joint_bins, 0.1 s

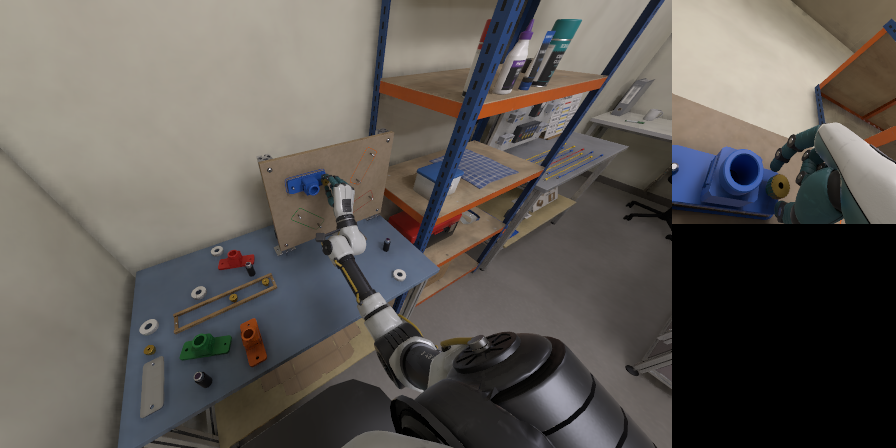R joints 18 12 85 36 25 -8, 640 -337 1145, 100 -1 0, 0 -31 95, 12, tips 4 28 124, 27 66 125, 7 44 74, -10 41 65, -21 40 59. Torso joints 434. Base. Head -30 42. Camera 65 -46 1544, 64 -37 -67, -50 -87 0

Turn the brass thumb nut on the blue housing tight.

128 128 128 128 128 128 4 129 130 128 127 126 128 128 128 128 128 128 128 128 128 128 128 128 128 128 128 128
